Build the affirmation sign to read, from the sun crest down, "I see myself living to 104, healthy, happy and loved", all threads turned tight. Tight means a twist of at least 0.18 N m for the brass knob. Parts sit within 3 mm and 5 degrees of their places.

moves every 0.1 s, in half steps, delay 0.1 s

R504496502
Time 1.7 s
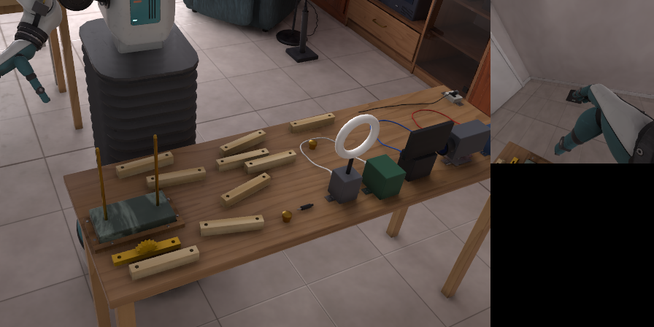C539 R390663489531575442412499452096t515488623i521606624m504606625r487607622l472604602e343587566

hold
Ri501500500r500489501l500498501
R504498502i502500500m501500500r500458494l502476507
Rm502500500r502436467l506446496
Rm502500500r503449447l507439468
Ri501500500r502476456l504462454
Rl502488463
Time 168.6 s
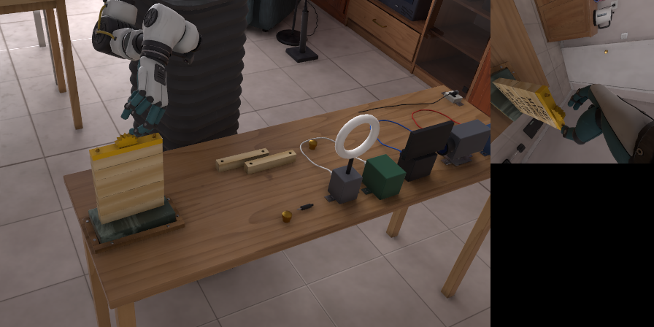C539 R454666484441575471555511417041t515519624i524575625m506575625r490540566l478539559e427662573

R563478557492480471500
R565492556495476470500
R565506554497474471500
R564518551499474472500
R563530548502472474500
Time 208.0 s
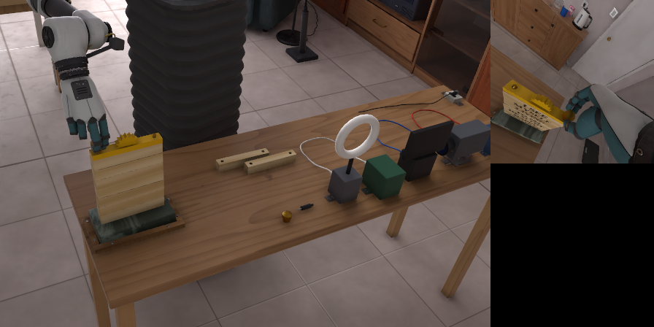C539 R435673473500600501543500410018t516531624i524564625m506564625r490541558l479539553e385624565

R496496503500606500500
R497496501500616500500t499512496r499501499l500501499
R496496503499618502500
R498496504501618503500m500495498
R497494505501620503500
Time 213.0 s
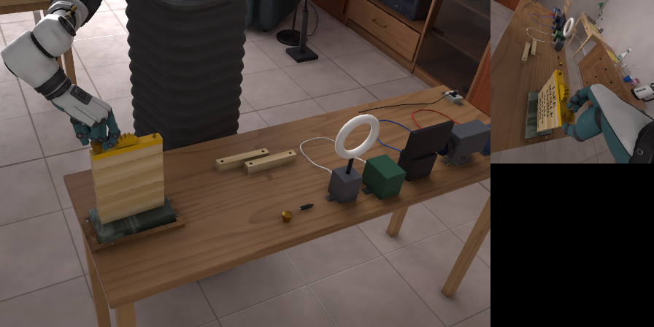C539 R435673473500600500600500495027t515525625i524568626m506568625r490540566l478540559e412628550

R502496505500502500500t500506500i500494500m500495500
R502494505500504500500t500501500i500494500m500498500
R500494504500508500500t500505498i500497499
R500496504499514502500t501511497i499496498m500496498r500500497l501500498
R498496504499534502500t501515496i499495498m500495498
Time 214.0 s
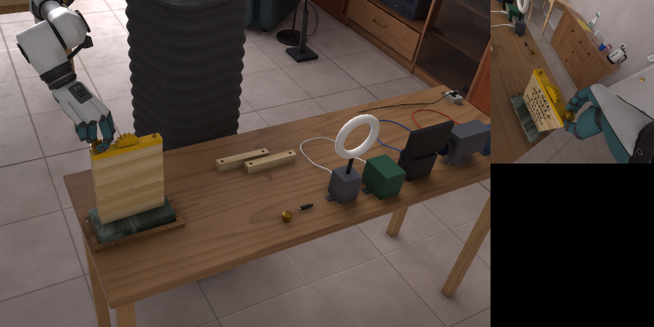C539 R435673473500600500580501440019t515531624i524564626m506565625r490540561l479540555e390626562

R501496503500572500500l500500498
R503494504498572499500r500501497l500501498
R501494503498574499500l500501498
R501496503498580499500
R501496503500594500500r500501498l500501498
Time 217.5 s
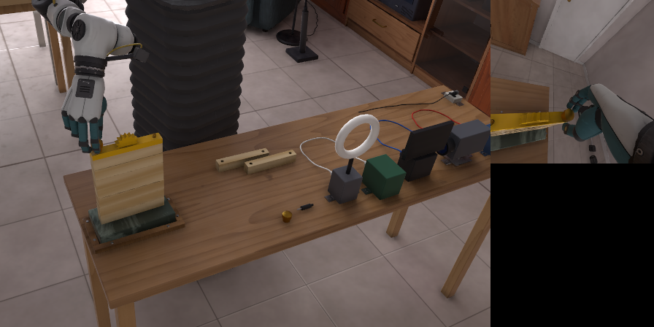C539 R435673473499600500506500400030t515525625i524569626m506569625r490540565l479539559e395640566

R503492499500416496500
R501494498501428498500
R499494497501430498500
R498496499500428500500
R499496502498426499500
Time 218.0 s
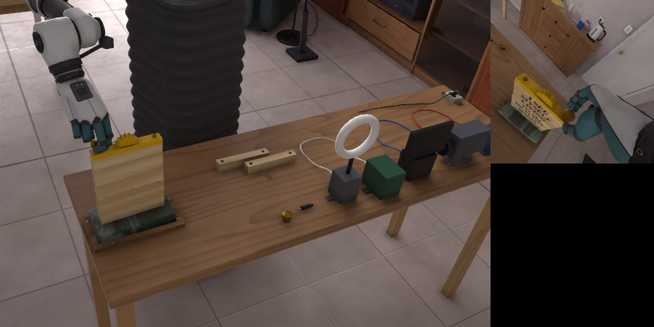C539 R435673473499600501569501428030t515525625i524569626m506569625r490540566l479539559e386624564

R501496503498428499500
R501496503500430500500
R503496504500432500500
R504498505500434500500
R504496505500456500500
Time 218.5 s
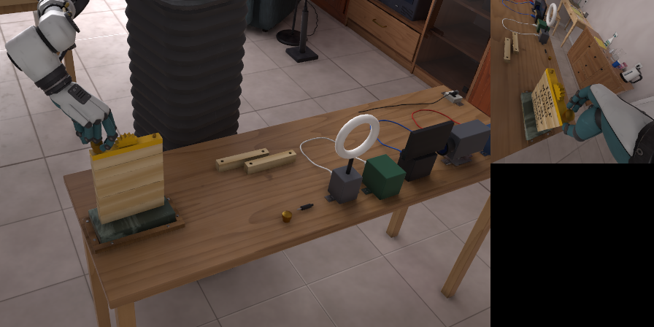C539 R435673472500600500599500486030t515525625i524569626m506569625r490540566l479539559e407629553

R503496506502480501500
hold
R496496507499500502500
hold
hold
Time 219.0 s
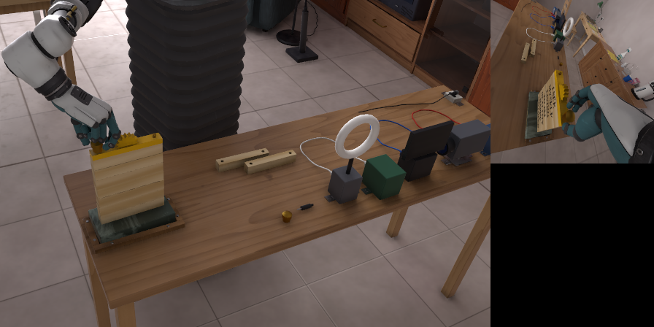C539 R435673473500600500600500494030t515525625i524569626m506569625r490540566l479539559e412628550

hold
R501496503t500506500i500493500m500495500
R501496503500502500500
Rt500506500i500493500m500495500
R500496504500504500500t500501499i500498499m500495500
R500496504500506500500m500495500
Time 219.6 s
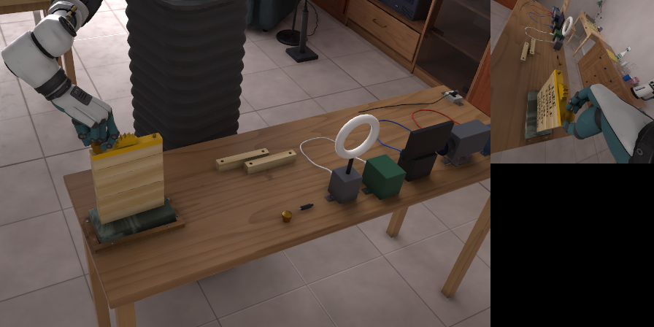C539 R435673472500600500600500494021t515528625i524564626m506565625r490540566l479539559e412628550

R500496504500514500500t500507498i499495499m500498499
R498496504499534502500t501513497i499492498m500497498r500500498l500501498
R497496505499554502500t501516496i499491498m500496497r500500497l501500497
R497496505498566499500t502517495i498490497m500494497l501500497
R500496504498572499500t502515496m500493497r500500497l501500497
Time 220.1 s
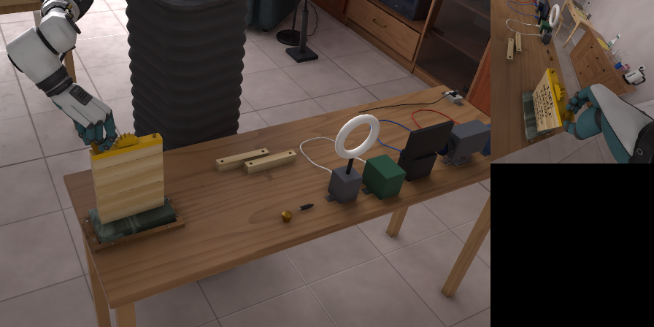C539 R435673472499600500594501467019t514530624i525563626m506564625r490540564l479539557e398629558

R500496504498572499500t503514496r500500497
R501496503500572500500l500500498
R501496503500574500500t504514496r500500497l500500498
R503494504498574499500
R503494504498574499500r500501497l500501498
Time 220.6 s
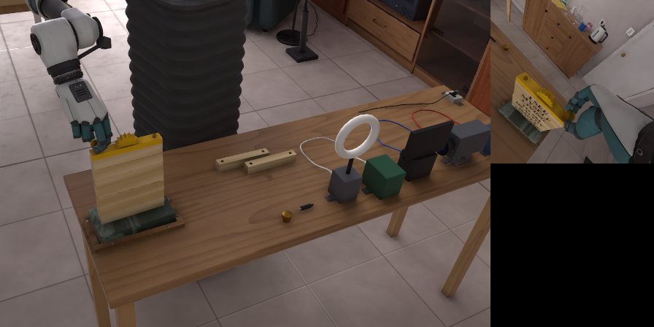C539 R435673473500600501562501422018t514530624i525563626m507564625r491540560l479539554e386624564

R501496503500580500500
R501496503500598500500
R501496503499612502500t503515496m499493497r499501499l500501499
R500496500499618502500
R500496500499618502500
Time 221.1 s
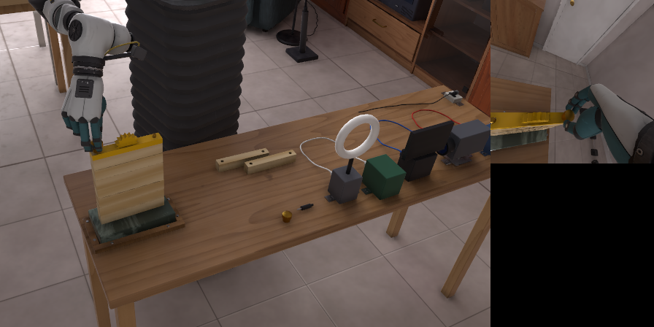C539 R435673473501600500490500400018t516530624i524563626m506563625r490541557l479540552e396641566

R501496503499618502500m500495498r500501499l500501499
R501496503501618503500
R501496503501614503500
R501496503501606503500r500502499
R498496504499590502500
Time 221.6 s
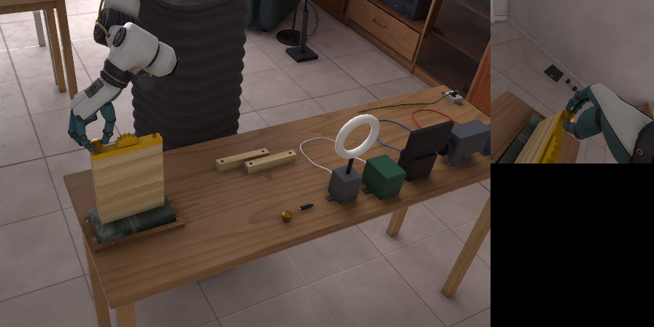C539 R435673473501600500411501455018t515529625i524563626m506563625r490542556l478542551e435649558

R498496504500576500500
R498496504500564500500
R498496504502542501500
hold
hold
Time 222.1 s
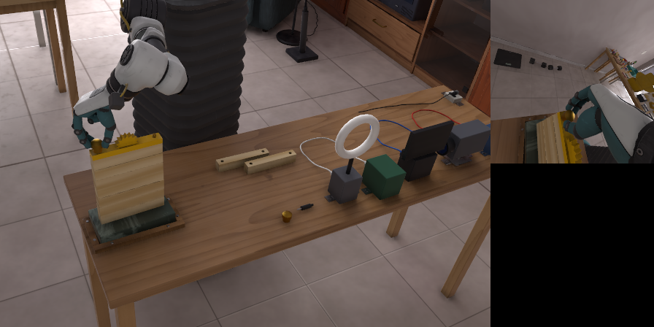C539 R436673473500600500401500516018t515530625i524563626m506563625r490543556l478542551e451633549

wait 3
Rt501508498i499495499m500497499
R498496504498498499500t500499500i500499500m500499500
R498496504498494499500t500498500i500502500m500502500
R500496504500486500500t500496500i500504500m500505500
R500496504500464500500t501496500i500507500m500506500r500499502l500499501
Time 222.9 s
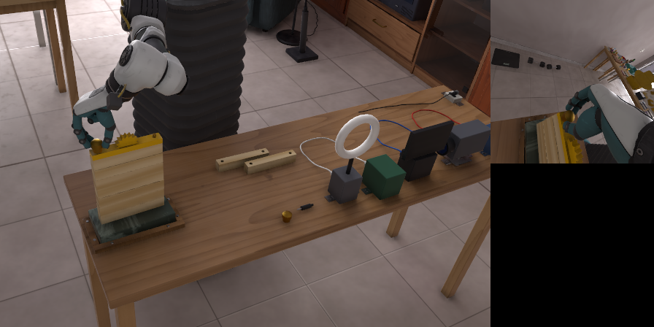C539 R435673473500600500401500515021t514527625i524563626m506563625r490543556l478542551e450634549

R500496504500440500500m500504500r500496504l501497503
R500496504500424500500t500499499i499502499r500499505l501498505
R500494504499410502500r500499503
R500496504500396500500t500501500r500501505l500500502
R498496504500386500500l500500503
